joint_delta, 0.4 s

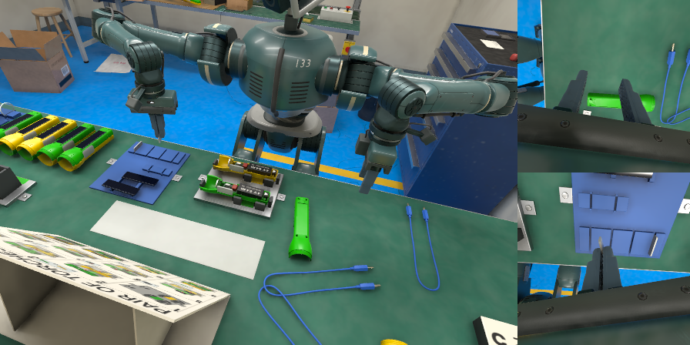R joints 129 71 -116 130 -74 92 38, 330 -281 105, 0 -1 -100, 31 -95 1, 2. L joints 120 65 -103 120 -72 96 -35, 369 271 133, 0 0 -100, 100 1 0, 44. Torso joints 258. Base. Camera 894 137 571, -72 -16 -67, -27 96 6

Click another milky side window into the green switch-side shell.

R434294553453530415334499 L499501500501499499500500 T501
